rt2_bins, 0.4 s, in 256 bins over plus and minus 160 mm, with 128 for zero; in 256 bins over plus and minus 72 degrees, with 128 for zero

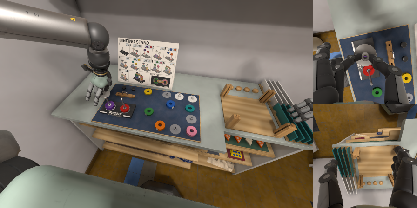R 472 -504 240, 0 0 -100, 0 100 0, 126, tips 0 -75 145, 23 74 147, 0 74 147, -23 74 147. L 516 379 158, 10 32 -94, 96 -29 0, 12, tips 0 17 144, 23 -82 144, 0 -13 146, -23 -78 145. Base. Head 12 50. Camera 130 14 595, 63 13 -77, 20 -98 0

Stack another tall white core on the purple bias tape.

0 128 128 128 128 128 128 0 128 128 128 128 128 128 128 128 128 128 128 128 128 127 106 128 128 128 255 128 128 128 128 128 128 128 128 128 128 128 128 128 128 128 128 128
